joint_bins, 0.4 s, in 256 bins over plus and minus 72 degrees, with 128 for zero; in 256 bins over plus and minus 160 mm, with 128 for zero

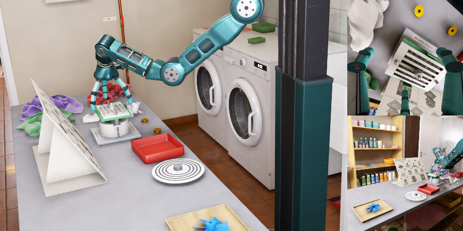R joints 24 44 75 -33 -95 -132, 552 -279 949, 0 0 -100, -13 99 0, 148, tips 0 -83 153, 72 42 152, -72 42 152. Torso joints 668. Base. Camera 625 1483 1514, -17 -92 -35, -98 20 -7

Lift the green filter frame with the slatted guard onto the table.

128 126 126 128 131 130 212 128 138 128 116 122 128 138 122 129 128 128 128 128
